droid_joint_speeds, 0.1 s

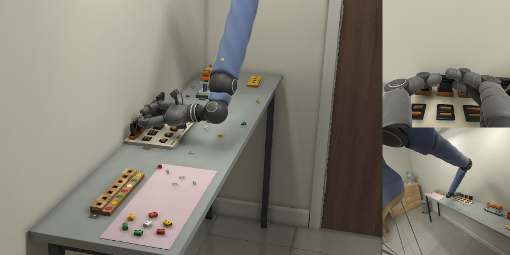R joints 70 46 -131 79 9 -82 -137, 862 -644 67, 65 -73 -19, -73 -67 7, 14, tips 0 -21 160, 15 7 156, -15 25 163. Torso joints 881. Base. Camera 1591 1066 722, -44 -83 -35, -88 47 1

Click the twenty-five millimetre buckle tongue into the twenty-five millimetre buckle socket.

[0.04, 0.02, -0.02, 0.05, -0.01, -0.02, -0.01, 1.00, 0.000, 0.000, 0.000, 0.000, 0.000, 0.000, 0.000, 0.000, 0.000, 0.000, 0.000, 0.000, 0.00]
